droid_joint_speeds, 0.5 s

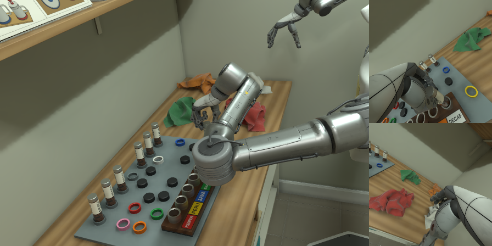R joints 22 138 -15 137 103 -37 48, 471 -400 1102, 0 0 -100, 100 0 0, 104, tips 9 -10 133, 25 112 135, 7 113 135, -11 113 131. L joints 68 50 -58 129 50 -103 91, 603 120 962, 0 0 -100, -99 -14 0, 23, tips 15 -31 134, 26 -70 135, 6 -70 135, -11 -47 60. Torso joints 622. Base. Camera 64 1085 1602, 48 -73 -49, -86 -49 -12

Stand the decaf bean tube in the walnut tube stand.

[0.00, 0.00, 0.00, 0.00, 0.00, 0.00, 0.00, 0.00, 0.000, 0.000, 0.000, 0.000, 0.000, 0.000, 0.000, 0.000, 0.000, 0.000, 0.000, 0.000, -0.02, -0.02, -0.03, -0.02, -0.05, 0.02, 0.00, 0.93, 0.000, 0.000, 0.000, 0.000, 0.000, 0.000, 0.000, 0.000, 0.000, 0.000, 0.000, 0.000, 0.000, 0.000, 0.000, 0.000]
